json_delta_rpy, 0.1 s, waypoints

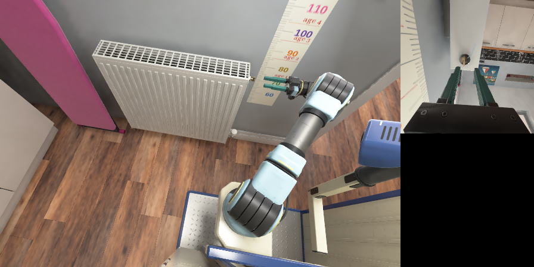R 89 -714 820, 100 -1 1, 1 100 0, 34. Camera 317 -35 1532, 4 -45 -89, -99 -17 4

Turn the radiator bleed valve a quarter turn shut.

{"arm": {"position": {"x": 0.5, "y": -2.3, "z": -1.1}, "rotation": {"roll": 0.2, "pitch": 0.1, "yaw": -0.1}}}
